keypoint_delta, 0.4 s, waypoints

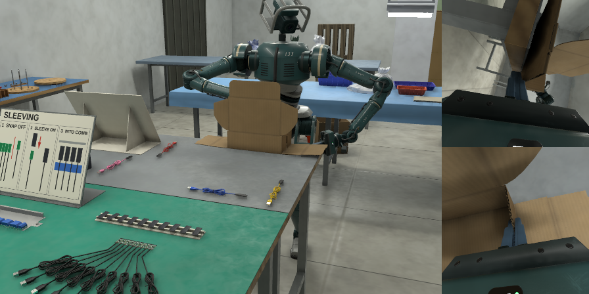R 43 590 2015, -24 79 -56, -92 0 40, 2. L 402 644 1964, -95 18 -25, -18 -98 -4, 0. Base. Camera 1436, -1 31 95, 100 2 0

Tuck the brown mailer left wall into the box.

R498510497494500502502500498 L475439505499501503499501503 B500500500
